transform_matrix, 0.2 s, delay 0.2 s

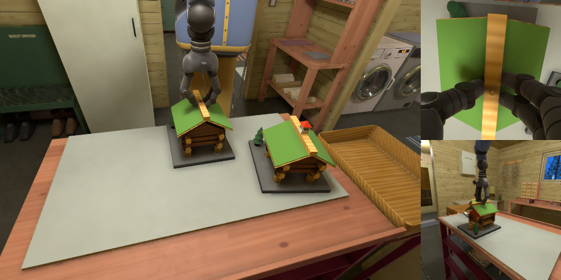R 636 -39 226, 0 1 -100, -28 96 1, 16, tips 0 -18 176, 15 20 178, -15 20 178. Base. Camera 1296 -7 617, -76 1 -65, -2 100 5
matrix: -0.959 -0.282 0.001 0.636 -0.282 0.959 0.012 -0.039 -0.004 0.012 -1.000 0.226; gripper: 0.016; thumb: 0.000 -0.018 0.176; index: 0.015 0.020 0.178; middle: -0.015 0.020 0.178
base: 0.000 0.000 0.000

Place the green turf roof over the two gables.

matrix: -0.959 -0.282 0.002 0.636 -0.282 0.959 0.013 -0.040 -0.006 0.012 -1.000 0.224; gripper: 0.001; thumb: 0.000 0.004 0.165; index: 0.015 0.002 0.171; middle: -0.015 0.003 0.171
